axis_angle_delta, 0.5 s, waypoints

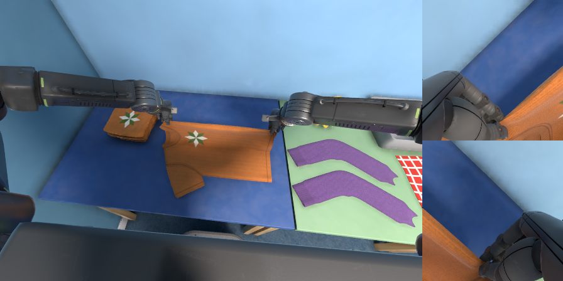R 516 -186 896, -13 1 -99, 99 -3 -13, 0, tips 13 32 104, 18 42 106, 3 41 105, -11 38 102, -23 40 92. L 528 198 897, -13 0 -99, -99 3 13, 1, tips 13 -30 105, 18 -42 106, 5 -44 106, -11 -38 103, -24 -40 92. Base. Head 4 57. Camera 124 5 1412, 54 4 -84, 8 -100 0

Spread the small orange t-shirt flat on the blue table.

right position: 2.3 -0.1 -2.6; rotation: 0.02 1.00 0.02 4.7; thumb: 0.6 3.7 -2.4; index: -0.3 -2.3 -1.2; middle: 0.1 -1.0 -0.6; ring: 0.0 0.0 0.0; little: 0.0 0.0 0.0
left position: 2.4 -0.1 -2.6; rotation: 0.02 1.00 0.00 4.5; gripper: 0.0; thumb: 0.6 -4.1 -2.5; index: -0.4 2.4 -1.4; middle: -0.1 1.3 -0.8; ring: 0.0 -0.1 0.0; little: 0.0 0.0 0.0
base: 0.0 0.0 0.0
